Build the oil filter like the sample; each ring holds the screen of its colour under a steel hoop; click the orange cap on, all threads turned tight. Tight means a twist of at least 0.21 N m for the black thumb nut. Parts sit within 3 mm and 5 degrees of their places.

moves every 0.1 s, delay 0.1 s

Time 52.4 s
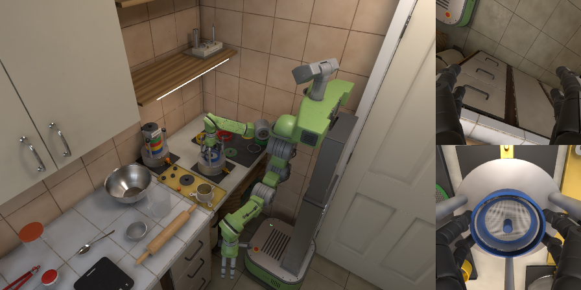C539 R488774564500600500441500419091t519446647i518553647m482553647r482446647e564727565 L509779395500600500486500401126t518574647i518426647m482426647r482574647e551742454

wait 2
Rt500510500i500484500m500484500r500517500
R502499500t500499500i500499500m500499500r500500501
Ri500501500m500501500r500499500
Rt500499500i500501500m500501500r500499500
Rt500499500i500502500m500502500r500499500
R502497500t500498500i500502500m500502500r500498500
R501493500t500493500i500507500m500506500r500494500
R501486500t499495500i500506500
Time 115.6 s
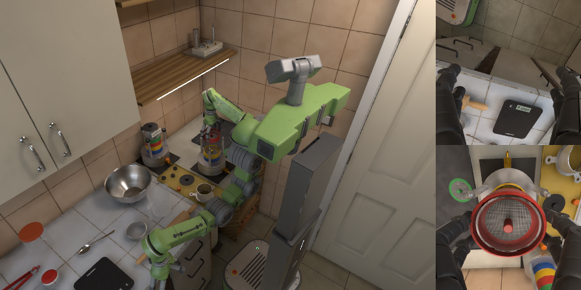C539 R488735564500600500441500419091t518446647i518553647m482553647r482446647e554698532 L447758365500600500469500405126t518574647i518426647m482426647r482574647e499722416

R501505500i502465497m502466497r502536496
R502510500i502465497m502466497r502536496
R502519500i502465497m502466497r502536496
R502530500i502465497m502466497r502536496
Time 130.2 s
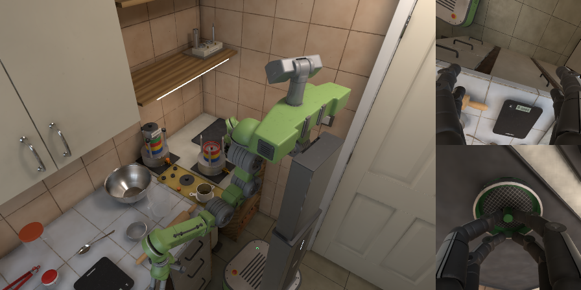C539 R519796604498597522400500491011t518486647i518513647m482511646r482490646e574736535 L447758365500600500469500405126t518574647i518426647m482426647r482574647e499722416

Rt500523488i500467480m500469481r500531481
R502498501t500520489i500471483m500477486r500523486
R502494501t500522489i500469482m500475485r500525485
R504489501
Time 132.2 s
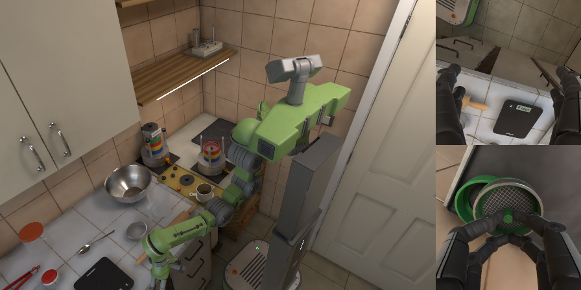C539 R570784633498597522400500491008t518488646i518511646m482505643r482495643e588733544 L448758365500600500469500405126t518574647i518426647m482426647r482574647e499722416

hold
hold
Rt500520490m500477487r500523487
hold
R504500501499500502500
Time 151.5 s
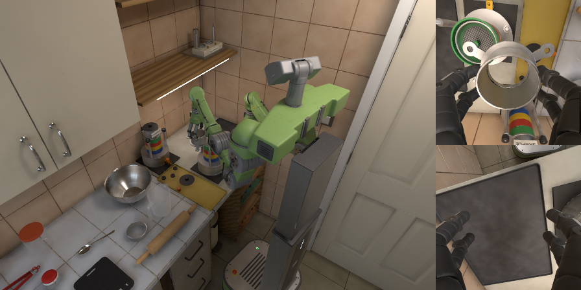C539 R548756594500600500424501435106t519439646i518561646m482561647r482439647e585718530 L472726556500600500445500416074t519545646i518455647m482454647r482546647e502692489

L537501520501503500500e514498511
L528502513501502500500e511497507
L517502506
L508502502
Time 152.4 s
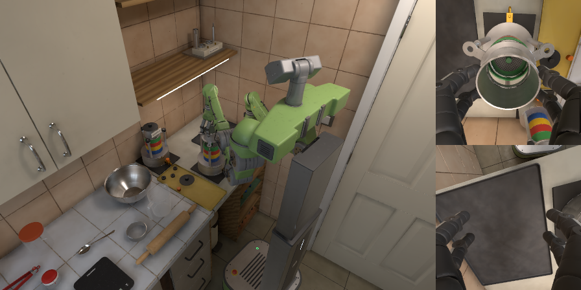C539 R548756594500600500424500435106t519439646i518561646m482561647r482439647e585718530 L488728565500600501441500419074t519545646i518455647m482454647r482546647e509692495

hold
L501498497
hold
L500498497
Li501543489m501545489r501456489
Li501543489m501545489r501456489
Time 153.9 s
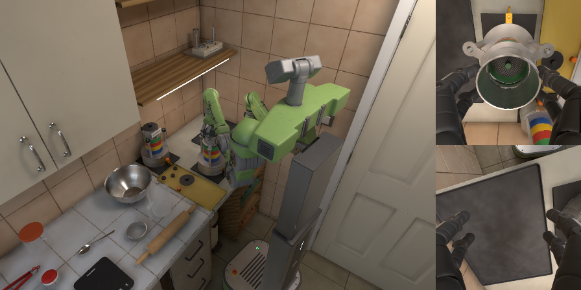C539 R548756594500600500424500435106t519439646i518561646m482561647r482439647e585718530 L488735564500600500440500420074t519545646i518455646m482454647r482546647e510695493

L501503498i502543489m502544489r502456489
Li502543489m502544489r502456489
Li502543489m502545489r502456489
Li502543489m502545489r502456489
Li502543489m502545489r502456489
L501500498t499485499i501523498m501524498r501476498
L501499498t500499500i500500501m500500501r500500501
Lt500501500i500499500m500499500r500501500
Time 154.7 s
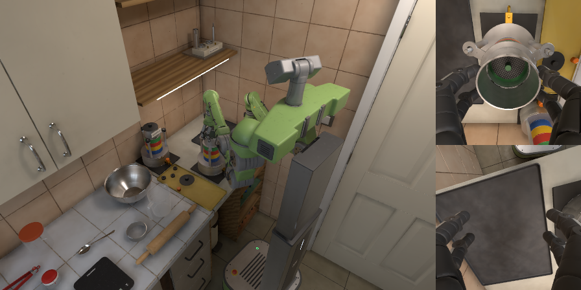C539 R548756594500600500424500435106t519439646i518561646m482561647r482439647e585718530 L488737564500600500440500420076t519545646i518454647m482453647r482547647e510697493

Lt500501500i500499500m500499500r500501500
Lt500502500i500499500m500499500r500501500
L500499498t500502500i500498500m500498500r500502500
L500496498t500508500i500493500m500493500r500507500
L500490498t500507500i500494500r500507500
L498484497t499504500m500496500r500504500
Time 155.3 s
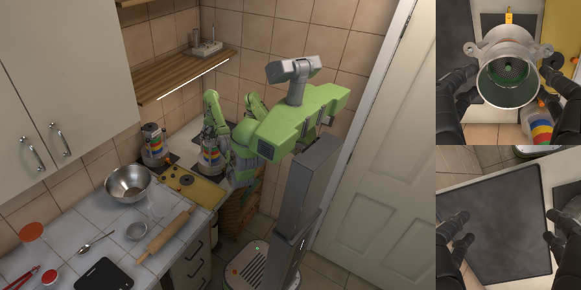C539 R548756594500600500424500435106t519439646i518561646m482561647r482439647e585718530 L489736564500600500440500420087t519552647i518449647m482447647r482553647e510697493

L496479496m500500499r500500499
L487479491500497500500t499490500i500505499m500505499r500495499
L474481484499494500500t500485500i500511500m500510500r500489500
L462488478498490501500t500489500i500511500m500512500r500487500
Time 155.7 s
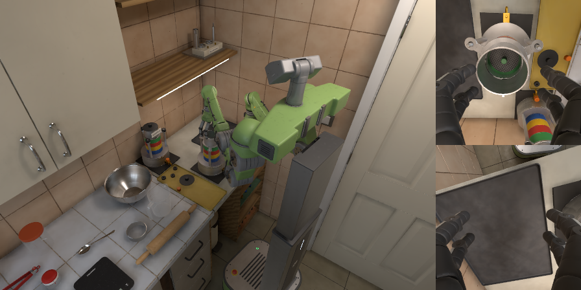C539 R548756594500600500424500435106t519439646i518561646m482561647r482439647e585718531 L485728562500600500442500418084t518549647i518449647m482448646r482552646e509691493

L454497475498486502500i500512500m500513500r500487500
L452507475498483503500t500499500i500512500m500512500r500488500
L454516477498481503500t500498500i500512500m500512500r500488500
L456524479498480504500t500494500i500512500m500512500r500488500
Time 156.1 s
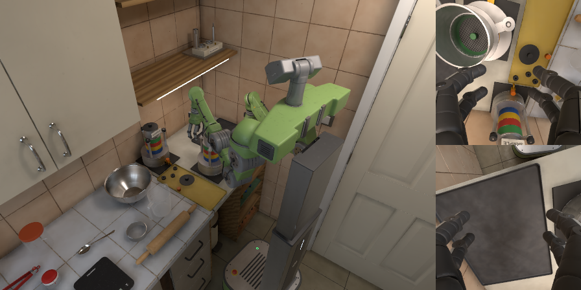C539 R548756594500600500424500435106t519439646i518561646m482561647r482439647e585718531 L466728552498600497460496408062t518541647i518463647m482462646r482537646e502689489

L459530481498480505500t500489500i500505500m500506500r500495500
L464536482499481505500t500488500i500505500m500505500r500495500e487524496
L469541483500481505500t500497500i500506499m500505499r500495499
L474544485500482505500t500489497i500522494m500521494r500479494
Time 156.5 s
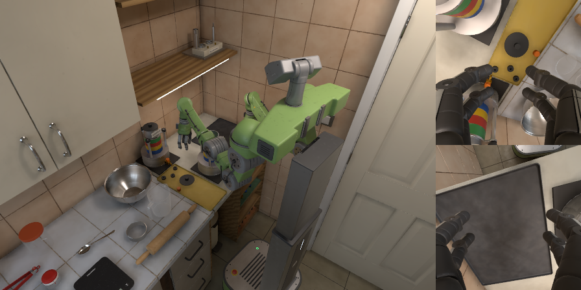C539 R548756594500600500424500435106t519439646i518561646m482561647r482439647e585718530 L449742545493600493488492401042t518530647i518471647m482471647r482529647e495699488

L479545486501484505500t500499500i500502500m500501500r500499500
L485542488501488504500t500487497i500513496m500513497r500487497e499527493
Re499499501 L493534491501493503500t500501502i500490503m500491503r500509503e501521493
L497523494t500502501i500492502
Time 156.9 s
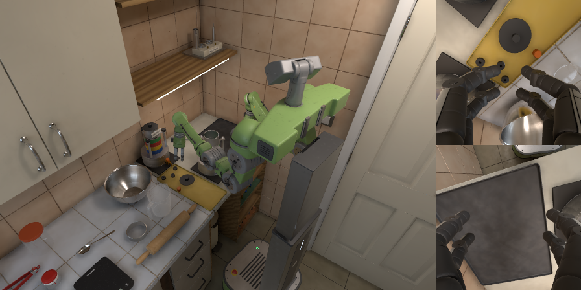C539 R548756594500600500424501435106t519439646i518561646m482561647r482439647e585718530 L440762540489599492511493401021t518521645i518484644m482483644r482517644e493713484

L500513497m500491502
L501505499500500501500
L501502499
hold
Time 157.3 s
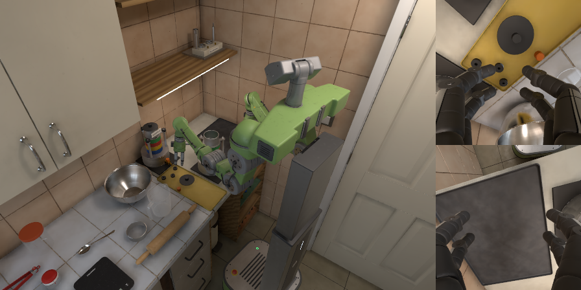C539 R548756594500600500424501435106t519439646i518561646m482561647r482439647e585718530 L440766539488599492511493401036t518526647i518474647m482474646r482526647e494716484

hold
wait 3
L501499500
hold
hold
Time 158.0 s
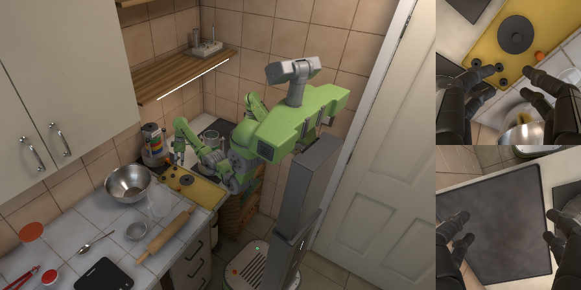C539 R548756594500600500424501435106t519439646i518561646m482561647r482439647e585718530 L440765539488599492511493401036t518526647i518474647m482474646r482526647e494716484

hold
B502496500
B508486500
B515474501
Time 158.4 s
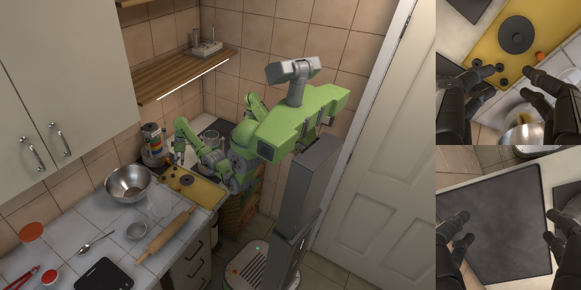C539 R548756595501600501424501435106t519439646i518561646m482561647r482439647e585718531 L440765540488599492511493401036t518526647i518474647m482474646r482526647e494716484

L502500504 B518470501
B514476501
hold
hold
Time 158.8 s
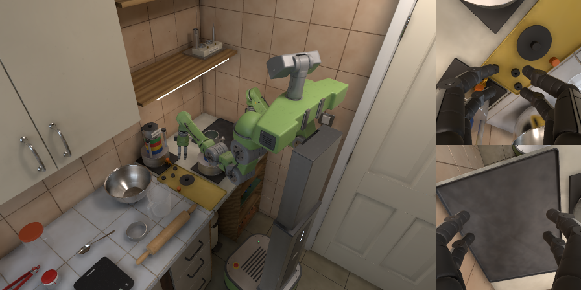C539 R552758611500600499424499435106t519439646i518561646m482561647r482439647e588718544 L444766555488599490511492401036t518526647i518474647m482474646r482526647e497716497

hold
hold
hold
hold
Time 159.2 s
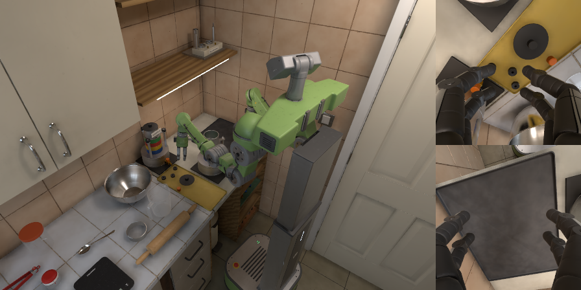C539 R551755604500600501424501435106t519439646i518561646m482561647r482439647e588717542 L443765549488599493512494401036t518526647i518474647m482474646r482526647e497716495

hold
hold
hold
hold
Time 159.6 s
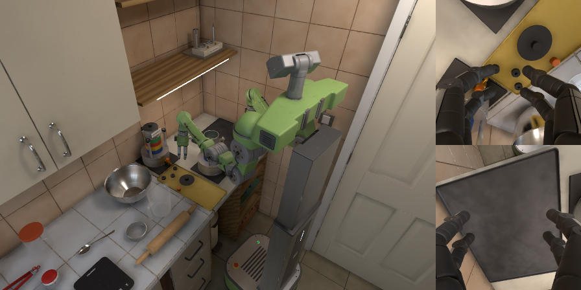C539 R552757608500600500424500435106t519439646i518561646m482561647r482439647e588718543 L443766553488599491511493401036t518526647i518474647m482474646r482526647e497716496

R500497494 L494502491501498500500
L486506490501495501500
L475513487500490503500
L467520483500485504500
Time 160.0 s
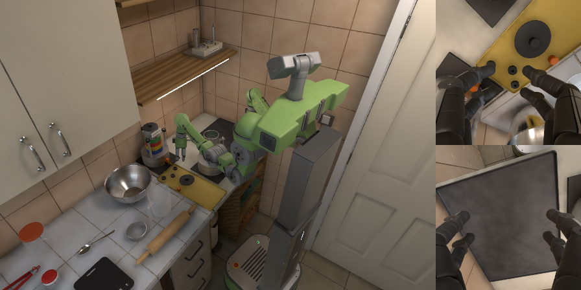C539 R551756606500600501424501435106t519439646i518561646m482561647r482439647e588718543 L440767549488599492516494402036t518526647i518474647m482474646r482526647e496717496

L461524480501481505500
L459524478501480506500
L460525476502481506500
L463525477502483506500
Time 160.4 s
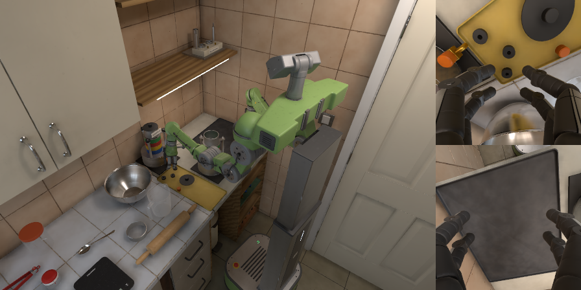C539 R551756607500600500424500435106t519439646i518561646m482561647r482439647e588718543 L421779540483598488545496411036t518526647i518474647m482474646r482526647e487721494

L471523482501487505500
L481519489501492504500
L491514494501496502500
L497508497
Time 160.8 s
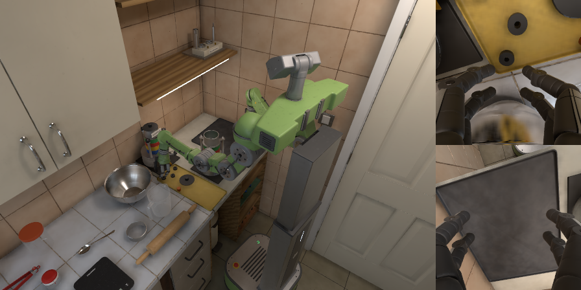C539 R551756607500600500424501435106t519439646i518561646m482561647r482439647e588718543 L411787535481597486557500418036t518526647i518474647m482474646r482526647e483722494

L500502499
hold
hold
hold
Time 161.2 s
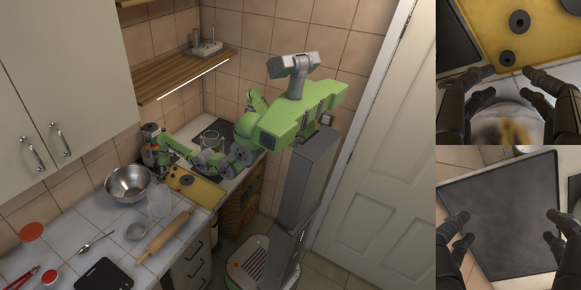C539 R551756607500600500424501435106t519439646i518561646m482561647r482439647e588718543 L411788535480597486557500418036t518526647i518474647m482474646r482526647e483723493

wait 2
L501500500
hold
L501499500
hold
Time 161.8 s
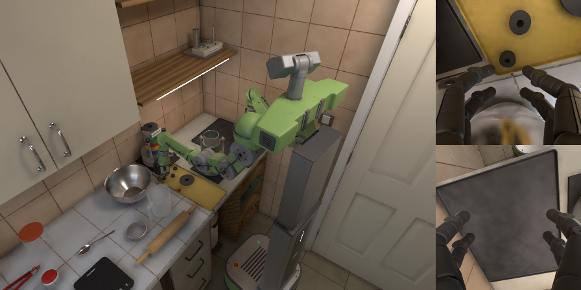C539 R551756607500600500424501435106t519439646i518561646m482561647r482439647e588718543 L411789535480597487557500418036t518526647i518474647m482474646r482526647e483723494

hold
hold
L501502498500497500500
L501506498500494500500
L502509497500492501500
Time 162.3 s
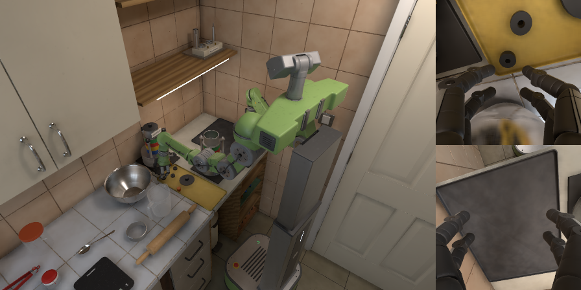C539 R551756607500600500424501435106t519439646i518561646m482561647r482439647e588718543 L411790535481597486561500421036t518526647i518474647m482474646r482526647e482723494

L502510497500492501500
L502507498500493500500
L501504499500496500500
L501505499
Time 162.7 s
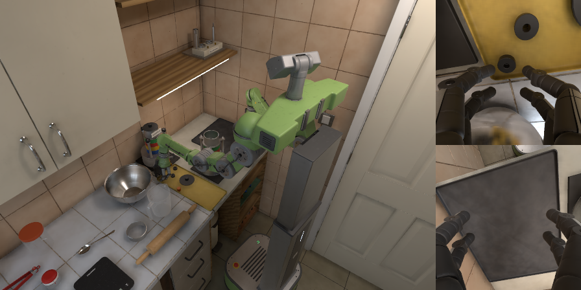C539 R551756607500600500424501435106t519439646i518561646m482561647r482439647e588718543 L411793534482597484568500426036t518526647i518474647m482474646r482526647e482723495

L501508499t500497500i500503500m500502500r500497500
L501508499t500495500i500505500m500508500r500495500
L501506499t500495500i500505500m500505500r500495500
L501503499t500495500i500505500m500505500r500495500
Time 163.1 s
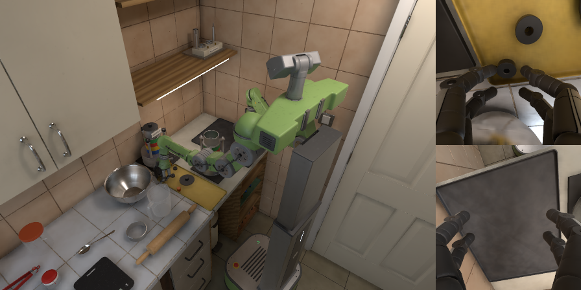C539 R551756607500600500424501435106t519439646i518561646m482561647r482439647e588718543 L411796534482597483568500427030t518523647i518477647m482478647r482523647e481723495

Lt500495500i500505500m500505500r500495500
Lt500498499i500504499m500504499r500496499
Lt500487495i500520492m500519493r500481493
L501498499t500477489i500534482m500531483r500469483
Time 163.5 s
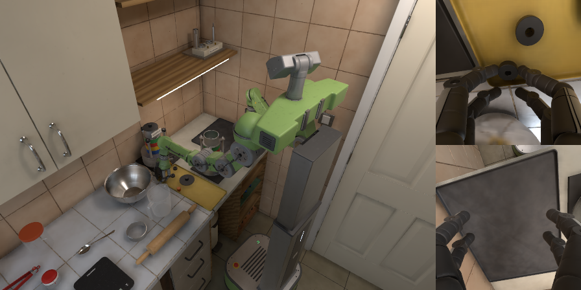C539 R551756607500600500424501435106t519439646i518561646m482561647r482439647e588718543 L411797534482597484568500427024t518520646i518480647m482483646r482518646e481723495

L501493499t500475487i500536480m500531482r500469482
L501485500t500475488i500535482m500521488r500479488
L503473506t500477490i500532484m500518491r500482491
L505461511m500517492r500483492
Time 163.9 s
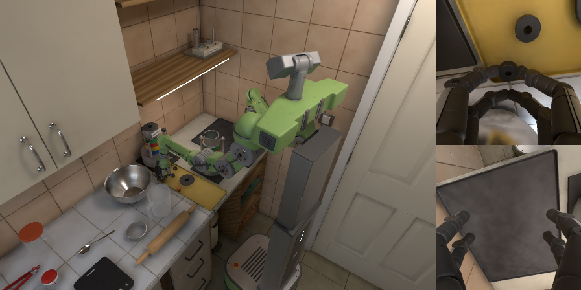C539 R551756607500600500424501435106t519439646i518561646m482561647r482439647e588718543 L412793534482597484568500427020t518518645i518482646m482495641r482505641e482723495

L505451509t500479491i500531485m500516492
L505447502t500480491i500529486m500515492r500485492
L501445494t500482492i500527488m500512493r500487493
L498446490t500483494i500525490m500511495r500489495
